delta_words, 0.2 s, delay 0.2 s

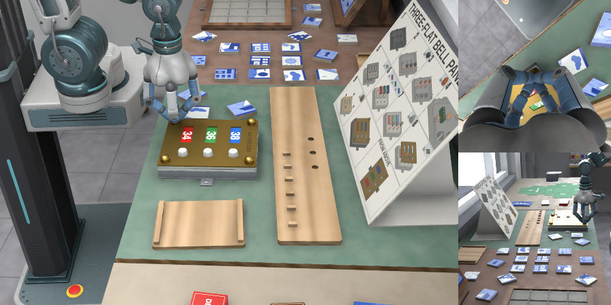R -139 668 1052, 0 100 0, 100 0 9, 1, tips 0 -10 152, 10 0 154, 0 10 154, -10 0 154. Base. Camera 725, -2 59 80, 100 3 0

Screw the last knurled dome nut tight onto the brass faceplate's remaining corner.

R down 7 near 1 cw 54 close 1t500528477i456500454m500456454r545500453 B500500500
